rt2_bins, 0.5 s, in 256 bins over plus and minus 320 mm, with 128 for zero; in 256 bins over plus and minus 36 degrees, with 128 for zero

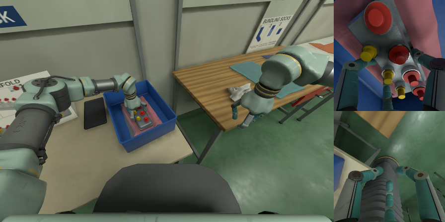R 395 -303 218, 0 1 -100, -85 -52 0, 35, tips 0 -25 147, 22 13 147, -22 13 146. L 585 194 35, 0 0 -100, 51 -86 0, 70, tips 0 60 146, 26 -24 145, -24 -24 145. Base. Head 0 48. Camera 107 0 604, 66 0 -75, 0 -100 0

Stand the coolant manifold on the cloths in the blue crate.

0 128 128 128 128 128 128 192 128 128 128 128 128 128 128 128 128 128 128 127 128 128 128 111 128 143 130 135 117 132 124 121 129 128 128 128 128 128
